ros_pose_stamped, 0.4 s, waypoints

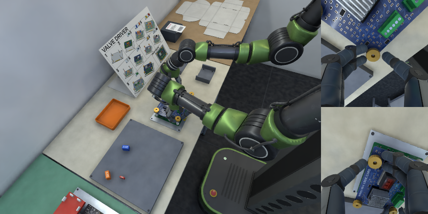R 565 -61 49, 0 0 -100, -91 -42 0, 26, tips 0 -22 145, 12 21 147, -12 21 146. L 453 83 50, 0 1 -100, -81 -59 0, 26, tips 0 22 145, 12 -21 147, -12 -21 147. Base. Camera 283 507 766, 30 -50 -81, -88 -46 -5
right_pose: {position: {x: 0.5651, y: -0.0607, z: 0.0495}, orientation: {x: -0.842, y: 0.540, z: 0.001, w: 0.001}}
right_gripper: {position: 0.0258}
right_thumb: {thumb_x: 0.0000, thumb_y: -0.0219, thumb_z: 0.1454}
right_index: {index_x: 0.0115, index_y: 0.0210, index_z: 0.1468}
right_middle: {middle_x: -0.0115, middle_y: 0.0210, middle_z: 0.1464}
left_pose: {position: {x: 0.4526, y: 0.0830, z: 0.0503}, orientation: {x: -0.891, y: 0.455, z: 0.002, w: 0.002}}
left_gripper: {position: 0.0261}
left_thumb: {thumb_x: 0.0000, thumb_y: 0.0223, thumb_z: 0.1453}
left_index: {index_x: 0.0115, index_y: -0.0208, index_z: 0.1467}
left_middle: {middle_x: -0.0115, middle_y: -0.0210, middle_z: 0.1467}
base: {forward: 0.0000, left: 0.0000, turn_left: 0.000}

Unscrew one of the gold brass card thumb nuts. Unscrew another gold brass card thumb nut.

right_pose: {position: {x: 0.5651, y: -0.0606, z: 0.0495}, orientation: {x: -0.846, y: 0.533, z: -0.002, w: 0.000}}
right_gripper: {position: 0.0137}
right_thumb: {thumb_x: 0.0000, thumb_y: -0.0169, thumb_z: 0.1454}
right_index: {index_x: 0.0115, index_y: 0.0160, index_z: 0.1468}
right_middle: {middle_x: -0.0115, middle_y: 0.0130, middle_z: 0.1464}
left_pose: {position: {x: 0.4543, y: 0.0838, z: 0.0491}, orientation: {x: -0.894, y: 0.449, z: -0.002, w: 0.001}}
left_gripper: {position: 0.0117}
left_thumb: {thumb_x: 0.0000, thumb_y: 0.0142, thumb_z: 0.1453}
left_index: {index_x: 0.0115, index_y: -0.0158, index_z: 0.1467}
left_middle: {middle_x: -0.0115, middle_y: -0.0160, middle_z: 0.1467}
base: {forward: -0.0001, left: 0.0001, turn_left: 0.000}
